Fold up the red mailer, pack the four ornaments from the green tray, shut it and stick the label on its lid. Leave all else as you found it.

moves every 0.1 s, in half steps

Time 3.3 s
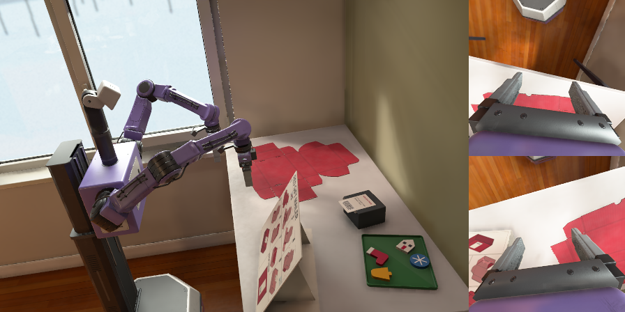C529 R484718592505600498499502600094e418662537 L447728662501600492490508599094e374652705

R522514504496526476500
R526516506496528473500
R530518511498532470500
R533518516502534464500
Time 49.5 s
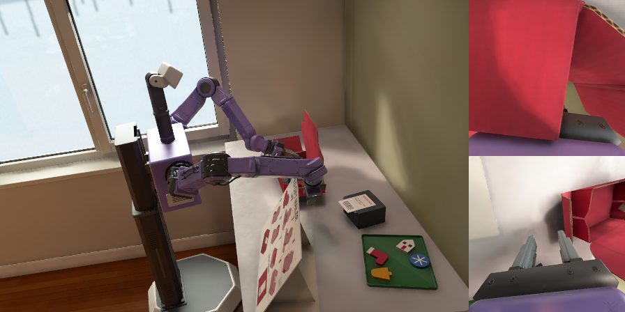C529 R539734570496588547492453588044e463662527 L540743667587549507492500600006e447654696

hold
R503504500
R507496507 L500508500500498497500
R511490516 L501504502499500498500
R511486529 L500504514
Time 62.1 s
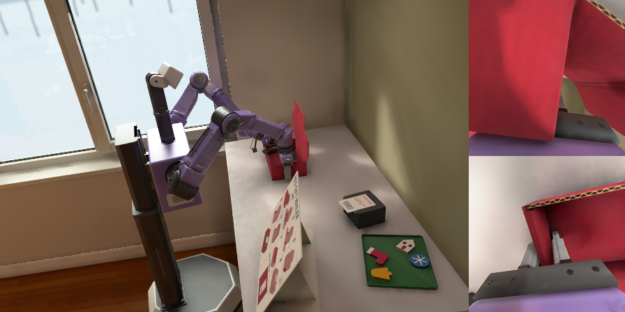C529 R525753641500600496494504600024e469655598 L532742702587549503497500600006e431660736

R503460500503498500500
R506420501507498500500
R506380501506498501500
R503370500500498500500
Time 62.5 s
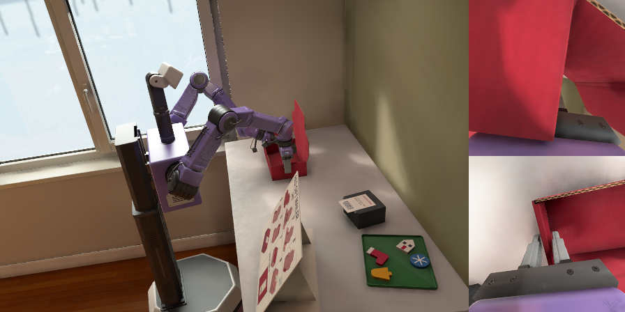C529 R525742641500600499493501600024e467651596 L532742702587549503497500600006e431660736

R501398502488498501500
R501438504480500499476
R500480507470500499500
R500504510466500497500e504530551
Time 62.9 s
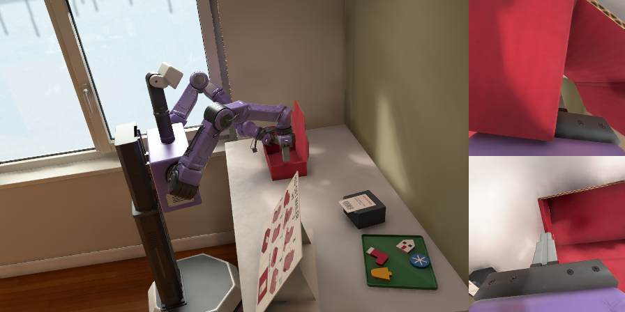C529 R525732642501599489492511599000e463649597 L532742702587549503497500600006e432660736

R500522507472500498500e514532537
R501532504e520526518
R501544502e524522500
R501550502e529520492
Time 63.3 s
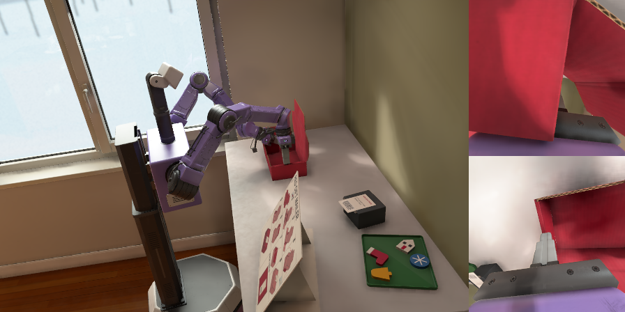C529 R525736643502598479493521597000e466653601 L532742702587549503497500600006e431660736

R501542502e525516490
hold
hold
hold
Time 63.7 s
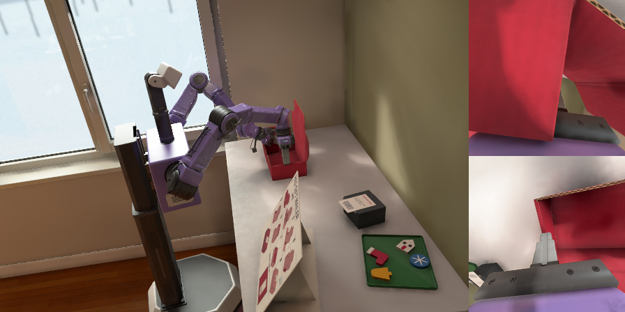C529 R525736643502598478493522597000e468654600 L531742702587549503497500600006e432660736

hold
R500510500504500502500
R500484500508500501526
R500476497520500503500
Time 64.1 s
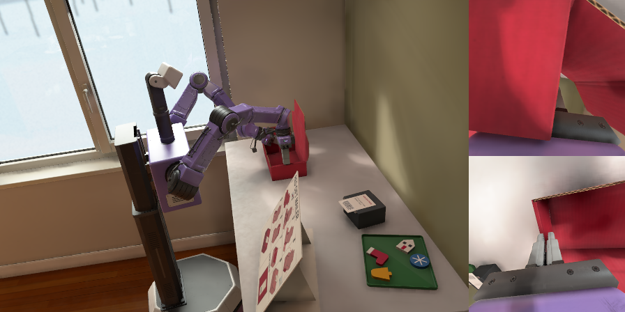C529 R525736643501598480492520598024e468654600 L531742702587550503497500600006e431660736

R504478488528500502500
R501500492536500502500
R502534496533500501500
R502566499523500501500
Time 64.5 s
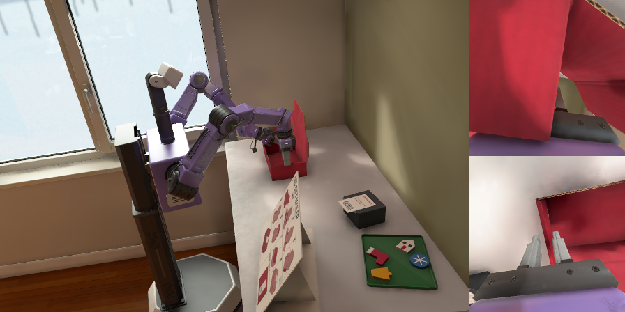C529 R525736642500600496492504600026e468650591 L531742702587549503497500600006e431660736

R503584500
R501588502506500501497
R500580500503500500474
R500558500 L504506502
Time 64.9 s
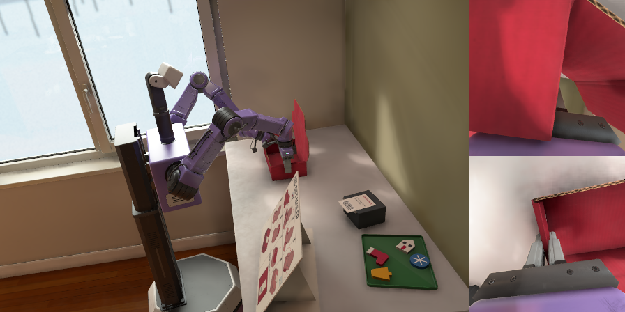C529 R526745642501600500492500600013e471653590 L531742702587549503497500600006e431660736

R500548500504500502500
hold
R499544498
hold
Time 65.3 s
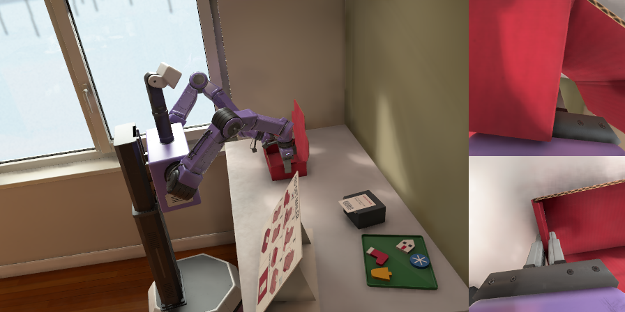C529 R526745642501600502492498600013e472653589 L531742702587549503497500600006e432660736

hold
R500544497491500501500
R500544497484500501500
hold
hold
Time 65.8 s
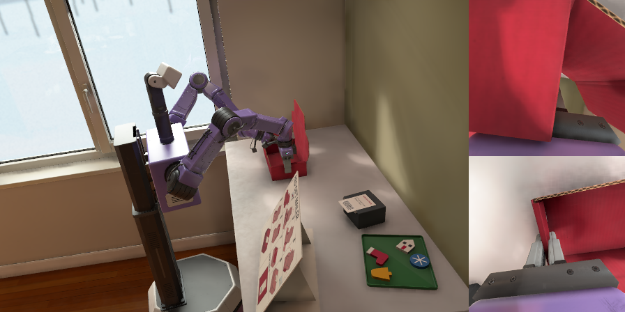C529 R526745641501600497492503600013e471653592 L531742702587549503497500600006e432660736

R499544498494502502500
hold
hold
hold
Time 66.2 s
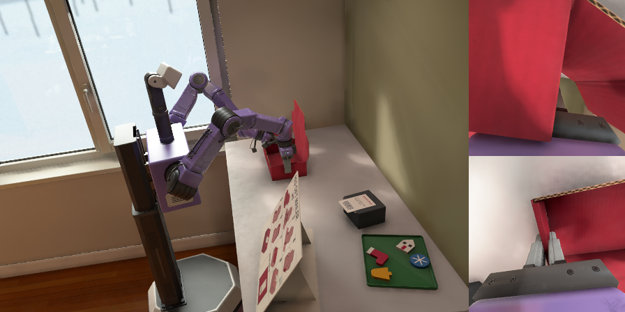C529 R526745641501600496492504600013e471653593 L531742702587549503497500600006e432660736

R500544500497502502505
R500546500
R500548500
R500548500497500502505
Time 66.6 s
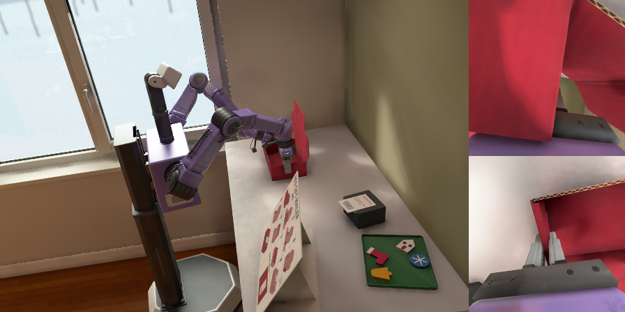C529 R526746641502600496492504600015e471654593 L531742702587549503497500600006e432661736

hold
R500544500498502504505
hold
hold
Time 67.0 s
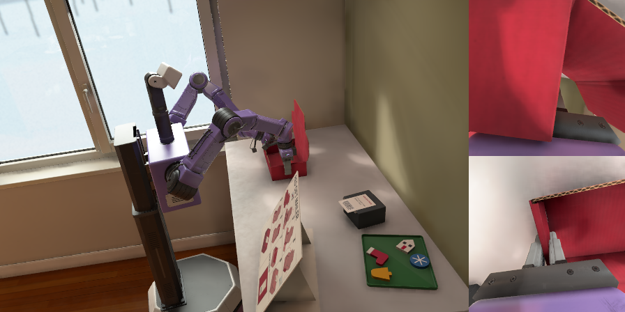C529 R526747641501600496492504600014e471654593 L531742702587549503497500600006e432660736

hold
hold
R500518500497500502500
R500506500497500502510
R500500500500500503500
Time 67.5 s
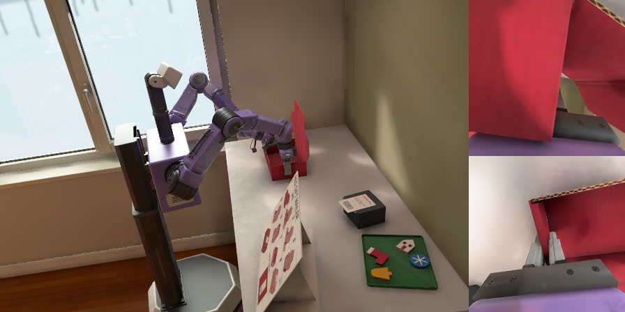C529 R526748641501600496492504600019e471654593 L531742702587549503497500600006e431660736

R500490500
R501456502506500501500e494484477
R500432503507500500500e488476469
R501414502506500501500
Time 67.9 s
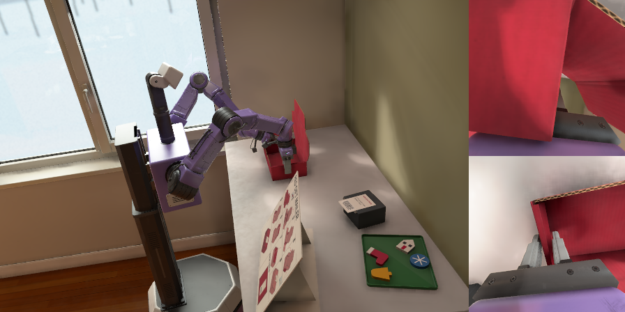C529 R525744641500600498492502600024e471653591 L532742702587549503497500600006e431660736

R501410502500500500500
R501430502488500501500
R501456504477500499496
R500486507470500499500
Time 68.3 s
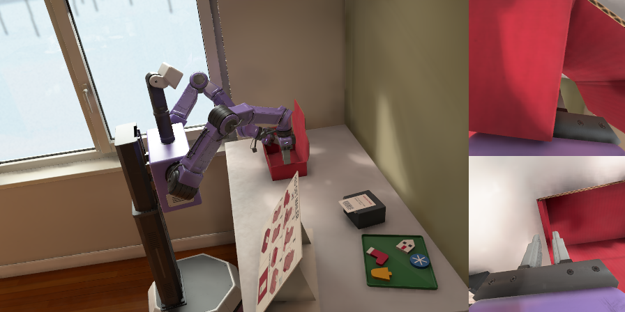C529 R525732642500600495492505600020e468650590 L532742702587549503497500600006e431660736

R501506509466500497496
R500522507473500500500
R501534504483500500496
R501546502
